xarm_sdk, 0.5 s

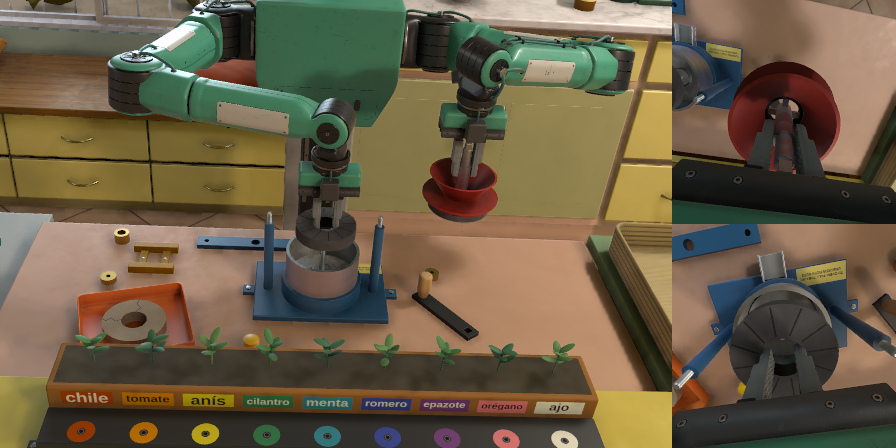R 570 -2 949, 0 0 -100, -1 100 0, 24. L 552 244 1068, -1 0 -100, 0 100 0, 22. Base. Camera 1823 -74 1791, -83 6 -56, 3 100 6
right.set_servo_cartesian([570.2, -2.4, 948.7, 180.0, 0.1, -179.4])
right.set_gripper_position(184)
left.set_servo_cartesian([551.9, 243.7, 1068.2, 179.8, -0.5, 179.8])
left.set_gripper_position(171)
base.move(0.0, 0.0, 0.0)

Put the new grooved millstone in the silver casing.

right.set_servo_cartesian([570.2, -3.4, 888.4, 179.8, 0.2, -179.4])
right.set_gripper_position(216)
left.set_servo_cartesian([551.2, 243.6, 1071.3, 179.8, -0.4, 179.8])
left.set_gripper_position(0)
base.move(0.0, -0.1, 0.0)
